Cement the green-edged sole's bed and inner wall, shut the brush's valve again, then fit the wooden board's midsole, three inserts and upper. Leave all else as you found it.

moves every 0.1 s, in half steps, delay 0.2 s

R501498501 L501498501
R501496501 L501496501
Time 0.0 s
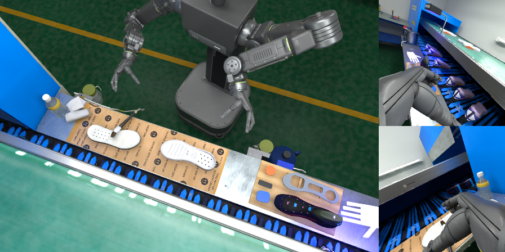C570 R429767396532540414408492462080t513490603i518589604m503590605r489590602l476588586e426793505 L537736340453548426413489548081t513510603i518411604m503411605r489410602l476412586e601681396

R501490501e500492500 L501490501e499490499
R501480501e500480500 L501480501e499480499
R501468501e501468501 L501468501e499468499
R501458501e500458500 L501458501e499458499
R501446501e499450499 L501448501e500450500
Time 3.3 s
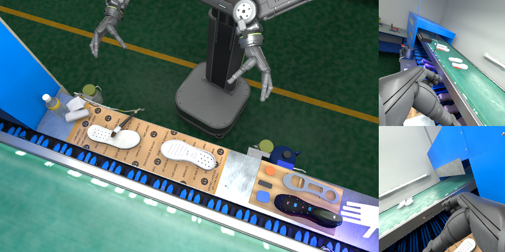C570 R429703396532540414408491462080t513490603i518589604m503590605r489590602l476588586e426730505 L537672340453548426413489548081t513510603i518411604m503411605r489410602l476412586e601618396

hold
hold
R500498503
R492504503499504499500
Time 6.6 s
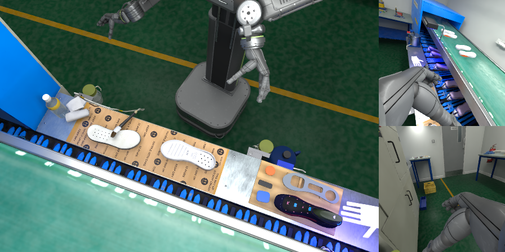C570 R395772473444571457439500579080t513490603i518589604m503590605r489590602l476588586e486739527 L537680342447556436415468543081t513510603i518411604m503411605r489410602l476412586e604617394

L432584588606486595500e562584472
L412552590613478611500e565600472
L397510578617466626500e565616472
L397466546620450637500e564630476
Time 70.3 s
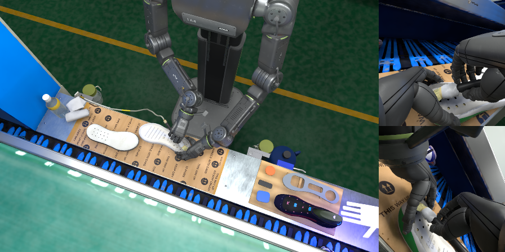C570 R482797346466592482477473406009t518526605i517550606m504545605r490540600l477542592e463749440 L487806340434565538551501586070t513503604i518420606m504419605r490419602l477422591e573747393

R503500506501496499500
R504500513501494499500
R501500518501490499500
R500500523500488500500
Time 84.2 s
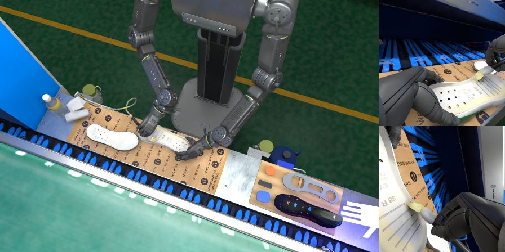C570 R447796353445584497473479406009t514524605i517548605m503545605r490541601l477542592e446746444 L487806340434565538551501586070t514502605i518420606m503419605r490419602l477422590e573747393

R545502494493512496500e554508492
R545502494494512497500 Lt499482501i501511501m501506500
R545502492494512497500t499523491m501496497r501496498 Lt499480500
R544502487493512496500 Li500512500m501507499
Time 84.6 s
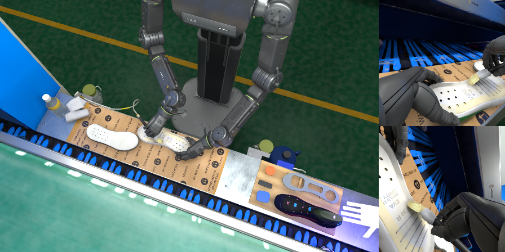C570 R454796353447585497467476409009t514524605i517548605m503544605r490541601l477542592e457749444 L487806340434565538551501586070t514502605i518420606m504419606r490419602l477421590e573747393

R542502486493512496500 Lt500479500
R542500483493510496500 Lt500480500i500512501m500507500
R541500482496508496500 Lt499484500i500510501m500505500r500502500
R538500479497508497500 Lt499488501i500508501m500504500
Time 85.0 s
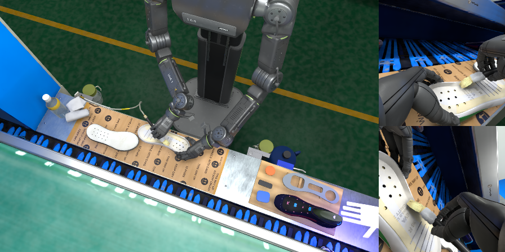C570 R461797351449586498460474412009t514524605i517548605m503545605r491541601l477542592e464749441 L487806340434565538551501586069t514501605i518420605m504419605r490419602l477421590e573747393

R535500479 Lt499490501i500507501m500504500
R533498479497504500500t500523492m500495498r500496498e520496469 Lt499492501i500505501m500503500l496500500
R530498482497502500500e511494469
R527500485499502499500e506494469 Lt500491501i500506501
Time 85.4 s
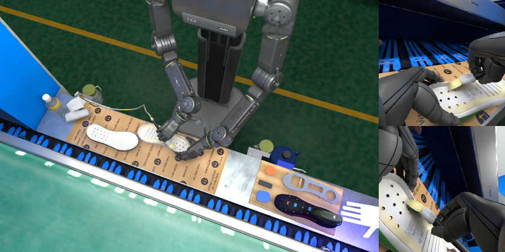C570 R468797347451587498455473415009t514524605i517548605m503545605r491542601l477542592e470749436 L487806340434565538551501586070t513502604i518420605m504419605r489419602l477421590e573747393

R525500486499502499500e504494470 Lt500487501i500507501m500504500
R523500486499500499500e501494473 Lt500486501i500508501m500505500
R523500489499498499500e499496479 Lt500485501
R521500490499492499500e496496487
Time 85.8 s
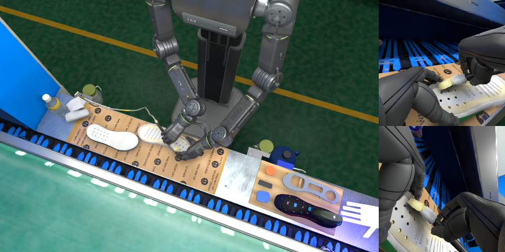C570 R473797344451587498454472416009t514524605i517548605m502544605r490542601l477542592e471748432 L487806340434565538551501586070t513502604i518420606m504419605r489419602l477421590e573747393

R521500493499488499500 Lt500486501
R521500496499484499500
R521500499499484499500t502524492r501495497e503504511
R521500501500484500500
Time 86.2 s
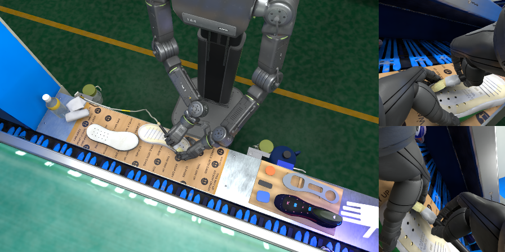C570 R476797342452587496457472414009t513524605i517548605m502545605r490542601l477542592e471747429 L487806340434565538551501586070t513502605i518420606m504419605r489419602l477421590e573747392

R520498506500486500500
R520498509500486500500
R520500511500486500500m501496498r500497498
R518500516500486500500 Lt502487501r501503500
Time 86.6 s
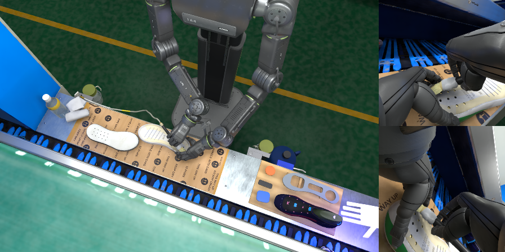C570 R479797342452588491464472411009t514524605i516548605m502544605r491541600l477542592e471748431 L487806340434565538551501586070t513502605i518420606m503419605r489419602l477421590e573747392

R517502517500486500500r500499499
R514502517500486500500
R511502520500486500500t498521492i501486495m501496498r499504502
R507500521500486497500
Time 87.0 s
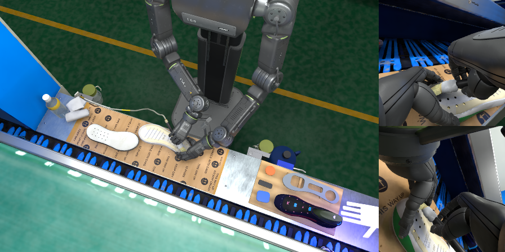C570 R481797345453587488471472409008t517526605i516550605m503544605r491539599l477542592e469749434 L487806340434565538551501586070t513502605i518420606m503419605r489419602l477421590e573747392

R503498523499486499500t496520492i501484494
R497500525500488500500
R494500525500488500500t495520493i500486495m500494497 Lt501488501i500507501m500503501l495501501
R490500524501488499500 Li500506500
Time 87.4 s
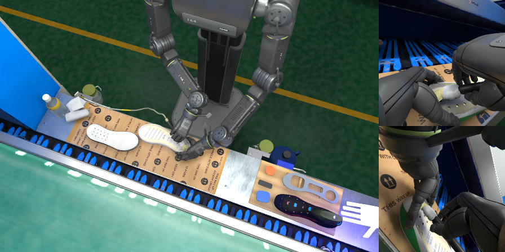C570 R482797347454588484478471407008t518527605i517551606m503544605r490543601l477542592e466749438 L487806340434565538551501586070t514502604i518420606m504419605r490420602l477421590e573747393

R487500524501488499500 Lm500503500
R484500521501490501500t494520492i500484493m501496497 Lt500486501i500507501
R483500520501490501500 Lt500487501i500506501
R480500520t493520492i500486495 Lt500489501i500505501
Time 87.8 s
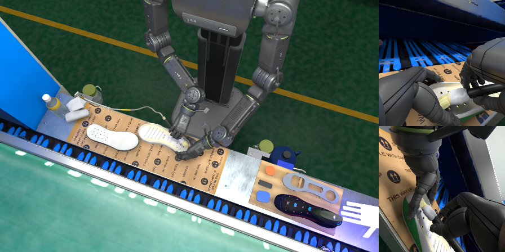C570 R481798351456588481483471406008t518527605i517551606m503544605r490543601l477542592e462749443 L487806340434565538551501586070t514503604i518421605m504419606r490420602l476421590e573747393

R477500520501496501500 Lt500490501m500502500l496502501
R474498520i499487495m500494497
R473498518503500503500
R476494507 Ll496501500
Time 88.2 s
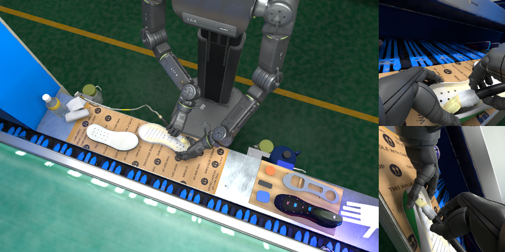C570 R478798354456588480487472405008t518527605i519551606m504545605r490543601l477542592e458749446 L487806340434565538551501586070t514503604i518421606m504420605r490420602l476421590e573747393

R480490497
R480480491t494518493i499484494
R475470494503500503500 Lt500488501m500503500
R450468504504502507500
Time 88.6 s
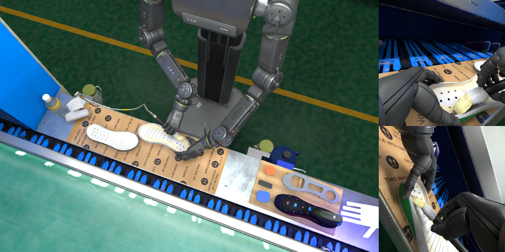C570 R474797355455587481487473405008t516527605i518551606m503546605r490543601l477542592e455748448 L487806340434565538551501586070t514503604i518420606m504419605r490420602l476422591e573747393

R426472514507502510500t496520493i498488496r501498499e449486511
R407478522510504513500e439482515
R397480524511504514500e435480517
R398480522511506514500e441478517 Lt500490501l497499500
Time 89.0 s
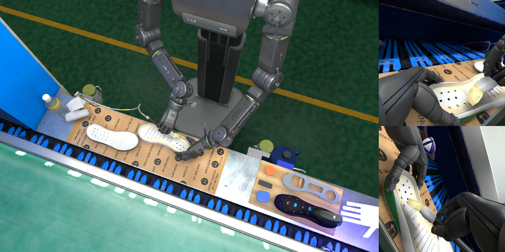C570 R467793355453586483488474404009t514526605i519549605m503545605r490544601l477542592e450747449 L487806340434565538551501586070t513503604i518420606m504419605r490420602l476422591e573747392

R404480522510506513500
R419484518508504511500
R439488513506502509500t498520493i499487495
R463492508
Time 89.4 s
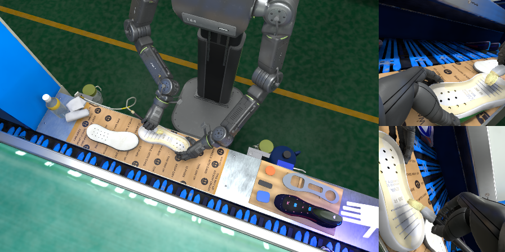C570 R450789359446584490486479403009t514526605i518549606m503545605r490544601l477542592e440744452 L487806340434565538551501586070t513503604i518420606m504419605r490420602l476421590e573747393

Lt500491501m500502500l497501500
Li500504500
hold
hold
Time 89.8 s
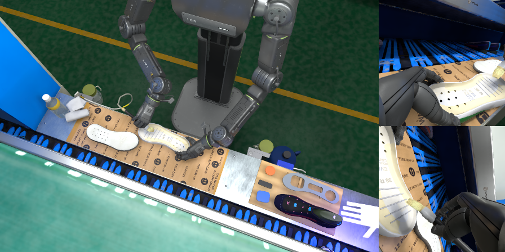C570 R441788361443582492486481403008t515526605i519549606m503545605r490544601l477542592e436742454 L487806340434565538551501586070t513503604i518420606m504419605r490420602l476421590e573747393

R494500503494512497500 Lt500492501
R487502504486526491500 Lt500494501i500503501m500501500l498502501
R477506506479540484500e549520513 Li500502500r500501500
R472508506472550480500t499520493e564524516 Lt500495500
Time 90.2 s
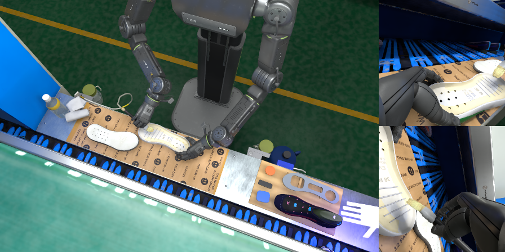C570 R441788361444582493483480404008t515526605i519549606m503545605r490544601l477542592e436742454 L487806340434565538551501586070t513502604i518420605m504419605r490420602l476421590e573747393

R466508508469556477500e582528514 Lt500490501i500504500m500503500
R465508510468560476500e583526507 Lt500488501i500505501r500502501
R465510510468562476500e582522500 Lt500491501i500504501m500502500
R463510511468562476500 Lt500494501i500503501m500501500r500502500
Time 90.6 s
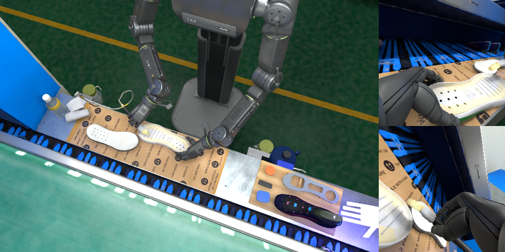C570 R436789362452588494454470417008t515526605i519549606m503545605r490544601l477542592e445745456 L487806340434565538551501586071t513503604i518420605m504419605r490420602l477421590e573747393

R465510510468562476500 Lt500495501i500502500r500501500
R465510510468562476500 Lm500502500l498501501
R465510510466562477500 Lt500491501i500504500m500503500
R465508510466560477500e551506475 Lt500490501i500505501
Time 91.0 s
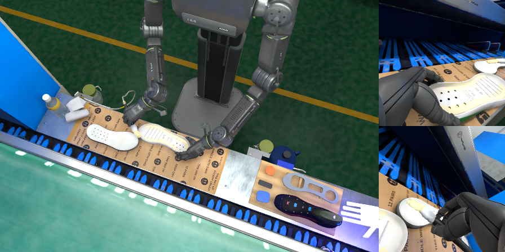C570 R430791363463593493424466445008t515526605i519549606m503545605r490544601l477542592e457748455 L487806340434565538551501586071t513503604i518420605m504419605r490419602l477421590e573747392

R465508513468560476500t500521493i497487494
R465510513468560476500 Lt500492501i500504501
R466510511468562476500 Lt500493501
R466510511468562476500 Lt501491501
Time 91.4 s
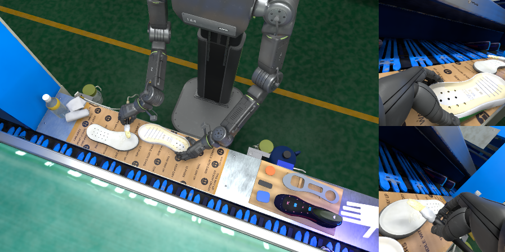C570 R425793365473595486406471482008t515526605i517549605m503545605r490544601l477542592e465749451 L487806340434565538551501586071t513503604i518420605m504419605r490419602l477421590e573747393

R466510511468562476500t500520493i501485494e513500465 Lt501490501i499505500
R466514511468560476500e503500469 Lt501488501i499506500
R470528510470554479500e492498472
R475546508476546482500e492498472 Lt500491501i500505501
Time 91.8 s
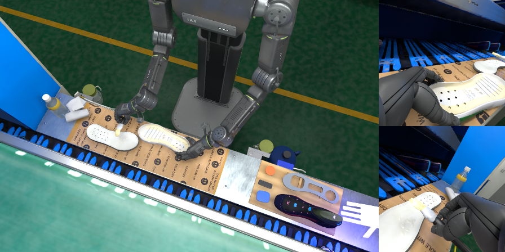C570 R419795366480595476403485521008t515526605i518549605m503545605r490543601l477542592e470750446 L487806340434565538551501586071t514503604i518420605m504419605r490419602l477421590e573747393

R483554506484530487500e490498479 Lt500493501i500504501m500502500
R491552506492516494500e483500486 Lt500495501i500503501
R497544503e484500493
R500534503499502499500t500516495i498490496m501495498e487498493 Lt500491501i500505501
